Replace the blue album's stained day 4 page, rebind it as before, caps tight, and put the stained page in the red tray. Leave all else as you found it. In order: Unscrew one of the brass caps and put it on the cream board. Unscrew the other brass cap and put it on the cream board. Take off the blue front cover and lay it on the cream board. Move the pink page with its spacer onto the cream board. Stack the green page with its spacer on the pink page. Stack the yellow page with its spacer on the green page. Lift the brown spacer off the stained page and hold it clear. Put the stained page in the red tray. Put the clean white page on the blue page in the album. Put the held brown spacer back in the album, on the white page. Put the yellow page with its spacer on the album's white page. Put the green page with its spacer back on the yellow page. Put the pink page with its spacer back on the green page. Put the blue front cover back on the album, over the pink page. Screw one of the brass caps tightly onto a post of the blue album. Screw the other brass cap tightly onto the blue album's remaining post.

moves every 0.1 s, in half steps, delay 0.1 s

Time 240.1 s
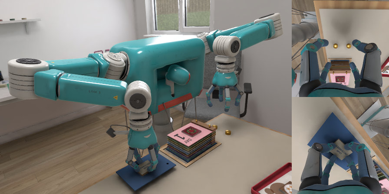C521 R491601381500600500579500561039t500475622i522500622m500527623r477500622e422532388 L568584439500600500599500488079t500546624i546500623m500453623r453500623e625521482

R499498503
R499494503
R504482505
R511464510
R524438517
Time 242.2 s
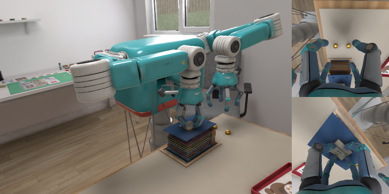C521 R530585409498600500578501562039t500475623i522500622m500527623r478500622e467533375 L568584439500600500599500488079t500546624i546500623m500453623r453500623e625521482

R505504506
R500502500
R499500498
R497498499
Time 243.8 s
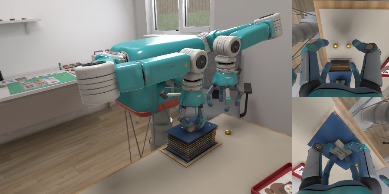C521 R531587409498600500578501562039t500475623i522500622m500527623r478500622e469535375 L568584439500600500599500488079t500546624i546500623m500453623r453500623e625521482

R497500504
hold
R500498504
R499500503
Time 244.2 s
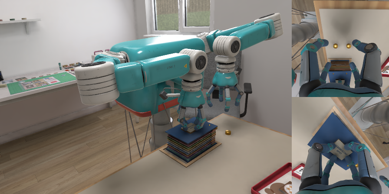C521 R531588410498600500578501562039t500475623i522500622m500527623r478500622e469535375 L568584439500600500599500488079t500546624i546500623m500453623r453500623e625521482

hold
hold
hold
R500498500
hold
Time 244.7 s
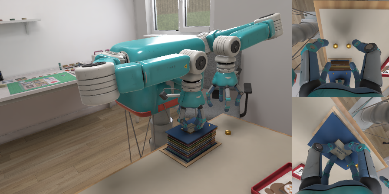C521 R531588410498600500578501562039t500475623i522500622m500527623r478500622e469535375 L568584439500600500599500488079t500546624i546500623m500453623r453500623e625521482

hold
R499498503
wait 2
R498498501m500485494 L493512503500492500500t500496500i496500500m500504500r504500500
Rt500497502i502500502m500498501r499500502 L484530503500480500500t500488500i488500500m500512500r512500500
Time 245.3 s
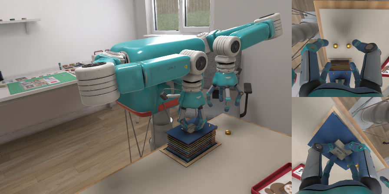C521 R531588410498600500578501562039t500475623i522500622m500527623r478500622e469535375 L568584439500600500599500489079t500546624i546500623m500453623r453500623e625521482

R498496501t500471505i529500506m500524505r471500506 L475552503498464501500
R498490501t500456502i549500502m500542502r456500503 L469568504498454501500t500488500i488500500m500512500r512500500
R497480499t500459497i546500498m500542498r455500498 L471558505500462500500t500494500m500511500r511500500
R490474494t500477495i528500495 L482536504500474500500t500494500i494500500m500506500r506500500
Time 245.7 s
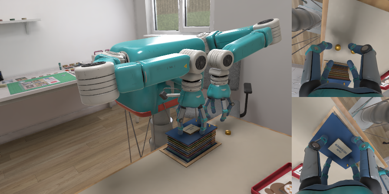C521 R531587410498600500578501562099t500442627i554500628m500555628r448500628e469535375 L562597440500600500599500516053t500533624i534500624m500466624r466500623e623526478

R468480475t500491497 L490518503t500498499i498500499m500502499r502500499
R447490459499500498500 L496504502500496500500t500493498i492500498m500506498r506500498
R433500448 Lt500498500i497500500m500502500r502500500
R432506446 Lt500497499i496500499m500505499r505500499
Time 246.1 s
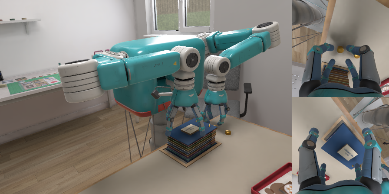C521 R523584403499600500578501562126t500428623i572500623m500572623r428500623e460533376 L561600440500600500597500524041t500527623i528500622m500472622r472500622e621529476

R447514459m500501500 Lt500502501i501500501m500499501r499500501
R468520475499500498500
R484520490
R495514498500500500500
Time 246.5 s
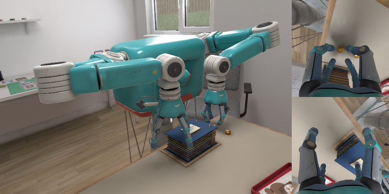C521 R513588395500600500578500562126t500427623i572500623m500573623r428500623e444534378 L561600440500600500597500524041t500528623i528500623m500473623r473500623e621529476

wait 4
Rm500498501
hold
hold
L498510501t500498499i497500499m500503499r502500499
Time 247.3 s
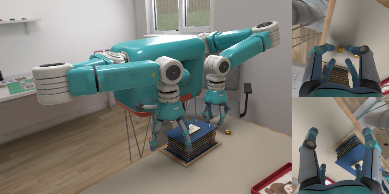C521 R512589395501600500578499562126t500427623i572500623m500574623r428500623e443534378 L561600440500600500597500524042t500528623i528500623m500472623r472500623e621529476

Rm500498501 L498522501t500494498i492500498m500508498r508500498
L498526501t500498500i498500500m500502500r502500500
L498524501t500496499i495500498m500505498r505500498
Rm500497501 L498520501t500499501i500500501m500500501r500500501
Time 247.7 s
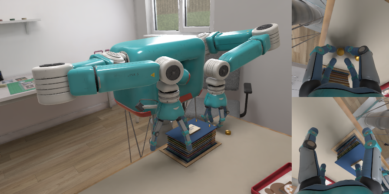C521 R512589395501600500578499562126t500427623i572500623m500573623r428500623e443534378 L561604440500600500597500524034t500524622i523500622m500477622r477500622e620531475

L500514500t500498499i497500499m500503499r503500499
L500506500t500500501i501500501m500499501r499500501
Li501500501r499500501
Rm500498502 Lt500499500i498500500m500502500r502500500
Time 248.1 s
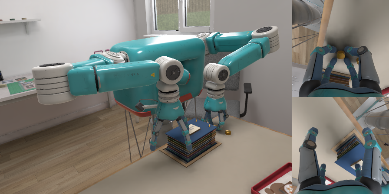C521 R512589395501600500578499562126t500427623i572500623m500573623r428500623e443534378 L560607440500600500597500524032t500523623i523500622m500478622r477500623e620533475

Lt500495498i492500497m500508497r508500497
Rm500497502 Lt500492497i489500496m500511496r512500496
L498500501t500490496i486500494m500513494r513500494
R498502501m500497501 L498494501t500492497i490500496m500510496r510500496
Lt500494498i490500496m500509497r510500496
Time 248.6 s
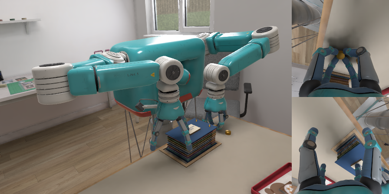C521 R513589395501600500578499562126t500427623i572500623m500573624r428500623e442534378 L560608440500600500597500524018t500517620i515500620m500486620r485500620e620533474

Lm500508497
Rm500496501 L498496501
L498494501m500508496
Rm500496501 L498486501
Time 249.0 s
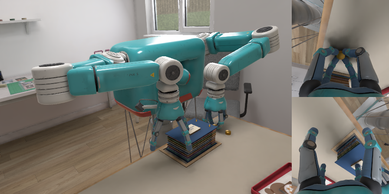C521 R512589395501600500578499562126t500427623i572500623m500573623r428500623e442534378 L560607440500600500597500524016t500516621i515500620m500486620r486500620e620533475

Rm500496501 L501478502
L501474502r509500495
L498474501
L498482501
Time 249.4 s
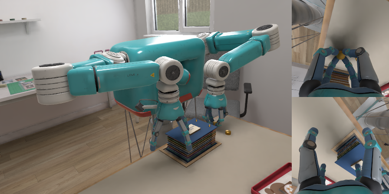C521 R512589395501600500578499562126t500427623i572500623m500573623r428500623e442534378 L561604440500600500597500524016t500516621i515500620m500486620r486500620e621531475

Rm500495502
hold
hold
L495486498
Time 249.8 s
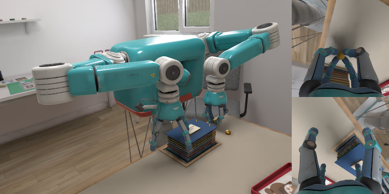C521 R512589395501600500578499562126t500427623i572500623m500573623r428500623e442534378 L560602440500600500597500524016t500516621i515500620m500487620r486500620e621530475

L491470495
L482448491500498500500
L473432484
L457432474500498500500
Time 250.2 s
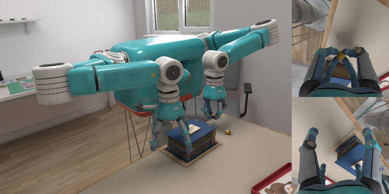C521 R512589395501600500578499562126t500427623i572500623m500573623r428500623e442534378 L558594438500600500597500525016t500516621i515500620m500487620r486500620e619526475

L445440464500496500500
L436460460500494500500
L434480460
Rm500495503 L450492469500496500500
